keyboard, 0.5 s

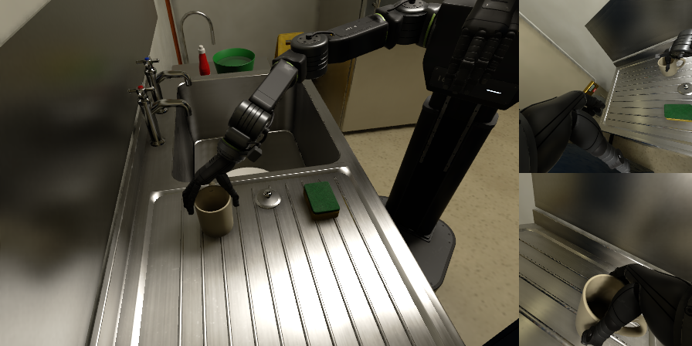R -114 530 449, 5 93 -35, -98 -3 -21, 81, tips 13 -8 103, 18 89 103, 3 92 103, -10 96 99, -24 93 82. L 307 237 469, 0 100 0, 59 0 81, 81, tips 13 10 103, 18 -89 104, 3 -90 105, -11 -90 102, -24 -88 86. Camera 882, -2 69 72, 100 3 0

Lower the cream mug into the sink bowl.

R> a1 thumb 0 -1 0
